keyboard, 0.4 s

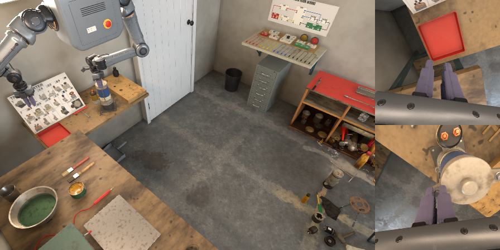R -630 1012 1385, 0 100 -1, -14 1 99, 9. L -969 949 1098, 0 100 -1, 94 0 33, 18. Base. Camera 1266, 1 72 70, 100 -1 0

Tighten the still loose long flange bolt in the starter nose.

R> d1 z11
